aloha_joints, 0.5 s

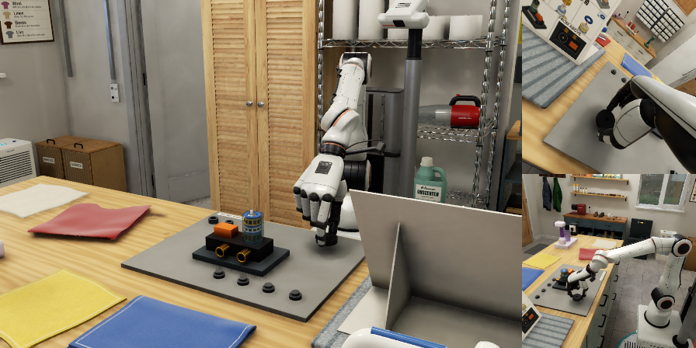R joints -14 -7 116 -25 41 13, 580 120 55, 0 1 -100, 100 0 0, 28, tips 21 33 176, 21 102 178, 9 62 91, -14 58 81, -31 59 73. Torso joints 376. Base. Camera 1719 571 578, -84 -47 -29, -48 88 -2
[-0.246, -0.121, 2.023, -0.436, 0.719, 0.222, 0.21, 0.021, 0.033, 0.176, 0.021, 0.102, 0.178, 0.009, 0.062, 0.091, -0.014, 0.058, 0.081, -0.031, 0.059, 0.073, 0.376, 0.000, 0.000, 0.000]

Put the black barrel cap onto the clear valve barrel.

[-0.114, -0.038, 1.749, -0.333, 0.917, -0.082, 0.10, 0.022, 0.042, 0.175, 0.022, 0.092, 0.176, 0.009, 0.063, 0.090, -0.015, 0.061, 0.079, -0.030, 0.059, 0.072, 0.376, 0.000, 0.000, 0.000]
